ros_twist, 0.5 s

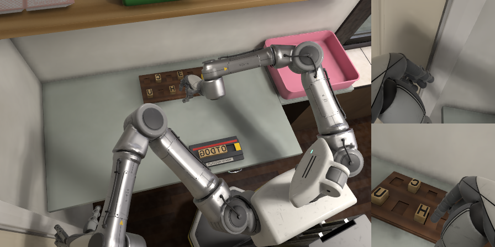R 635 135 84, 6 33 -94, 98 -19 0, 27, tips 14 21 134, 16 80 135, 7 47 80, -11 44 71. L 268 654 236, 74 4 -67, 13 -99 8, 104, tips 9 10 133, 25 -112 135, 6 -113 135, -11 -113 131. Base. Camera 69 463 1137, 37 -24 -90, -41 -91 7

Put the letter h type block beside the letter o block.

right_twist: {linear: {x: 0.115, y: 0.027, z: -0.034}, angular: {x: 0.00, y: 0.00, z: 0.00}}
right_gripper: {position: 0.027}
right_thumb: {thumb_x: 0.000, thumb_y: 0.000, thumb_z: 0.000}
right_index: {index_x: 0.000, index_y: 0.000, index_z: 0.000}
right_middle: {middle_x: 0.000, middle_y: 0.000, middle_z: 0.000}
right_ring: {ring_x: 0.000, ring_y: 0.000, ring_z: 0.000}
left_twist: {linear: {x: 0.000, y: 0.000, z: 0.000}, angular: {x: 0.00, y: 0.00, z: 0.00}}
left_gripper: {position: 0.104}
left_thumb: {thumb_x: 0.000, thumb_y: 0.000, thumb_z: 0.000}
left_index: {index_x: 0.000, index_y: 0.000, index_z: 0.000}
left_middle: {middle_x: 0.000, middle_y: 0.000, middle_z: 0.000}
left_ring: {ring_x: 0.000, ring_y: 0.000, ring_z: 0.000}
cmd_vel: {linear: {x: 0.000, y: 0.000}, angular: {z: 0.000}}
